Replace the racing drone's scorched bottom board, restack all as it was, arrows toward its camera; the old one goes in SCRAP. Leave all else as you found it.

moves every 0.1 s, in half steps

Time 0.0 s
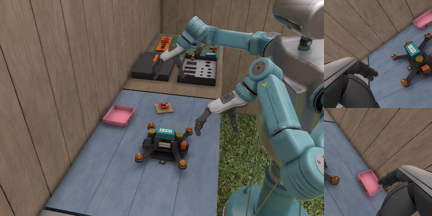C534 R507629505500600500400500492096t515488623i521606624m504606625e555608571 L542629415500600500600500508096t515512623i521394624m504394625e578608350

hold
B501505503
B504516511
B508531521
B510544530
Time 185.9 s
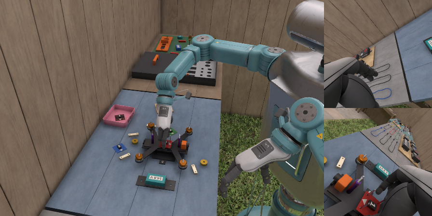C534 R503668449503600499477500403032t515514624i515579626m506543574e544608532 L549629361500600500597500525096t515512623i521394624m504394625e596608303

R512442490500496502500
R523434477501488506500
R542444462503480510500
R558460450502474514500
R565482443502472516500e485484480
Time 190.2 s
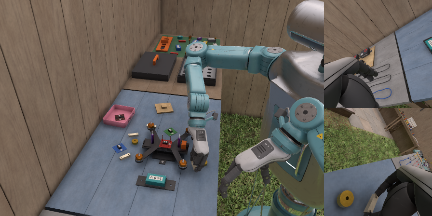C534 R529675426479598497515500401023t515519624i515572625m507544565e537612521 L549629361500600500597500525096t515512623i521394624m504394625e596608303

R480428513500540500500
R473436516500552500500
R469448518500560500500
R469460520500564500500e497482495
R469468520500564500500
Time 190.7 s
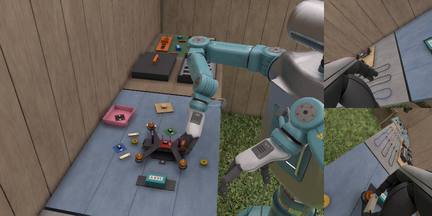C534 R522660431480598506468500405024t515519624i515572625m507544565e538606523 L549629361500600500597500525096t515512623i521394624m504394625e596608303

R471474520500562500500
R469480520500564500500
R469484522500564500500
R469488522500564500500
R469490522500562500500e485490465
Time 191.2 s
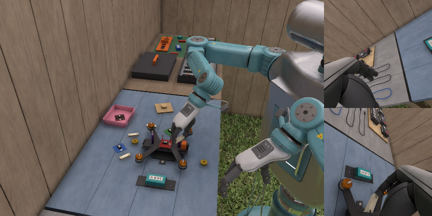C534 R514655437487598516421500439024t515519624i515572625m507544565e535605518 L549629361500600500597500525096t515512623i521394624m504394625e596608303

R469494520500562500500e483490461
R469498522502564500500e484496459
R469504522502564500500e485502462
R469508522500562500500e487506462
R471518520500556500500e490512468
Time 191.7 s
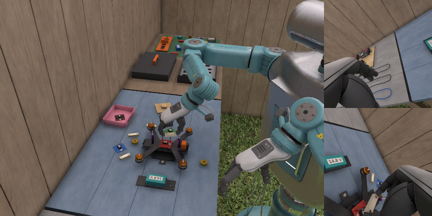C534 R506655442499598521400500492024t515519624i515572625m507544565e531604508 L549629361500600500597500525096t515512623i521394624m504394625e596608303

R475526519502550500500e492504473
R482530514502534500500e493496477
R491530507500518502500e496500487
R496520501500508500500
R500508500500502500500
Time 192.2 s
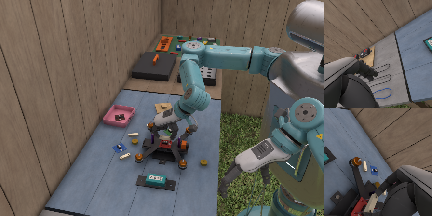C534 R502661445504598521402500520024t515519624i515572625m507545565e530605503 L549629361500600500597500525096t515512623i521394624m504394625e596609303

hold
hold
hold
hold
R500502500
R500508502
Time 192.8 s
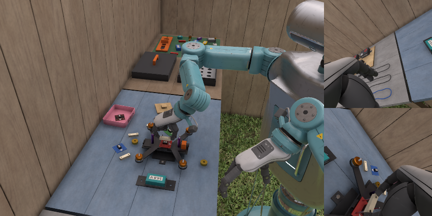C534 R502662445504598521402500520024t515519624i515572625m507544565e530606503 L549629361500600500597500525096t515512623i521394624m504394625e596608303

R500512502
R500512500
R500510498
R500512498
R500512500
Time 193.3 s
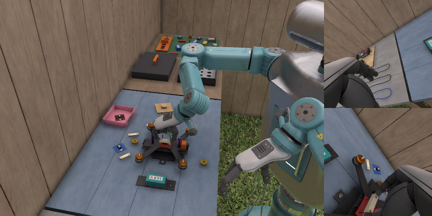C534 R502665445504598521402500520024t515519624i515572625m507544565e530607503 L549629361500600500597500525096t515512623i521394624m504394625e596608303

R500512500
R500512500
R500512500
R500512502
R500512500
